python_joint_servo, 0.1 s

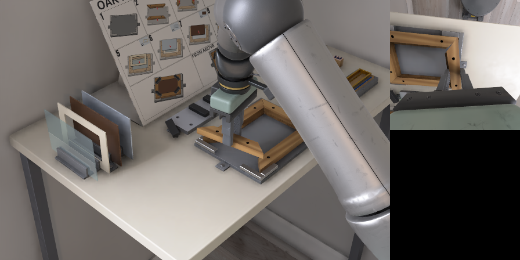R joints -9 42 -43 100 35 52 120, 529 -198 919, 0 0 -100, -19 98 0, 25. Torso joints 522. Camera -93 570 1665, 55 -58 -60, -72 -69 0
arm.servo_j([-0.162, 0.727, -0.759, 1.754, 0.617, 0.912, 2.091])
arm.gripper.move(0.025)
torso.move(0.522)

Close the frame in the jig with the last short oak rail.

arm.servo_j([-0.157, 0.764, -0.775, 1.750, 0.662, 0.907, 2.201])
arm.gripper.move(0.000)
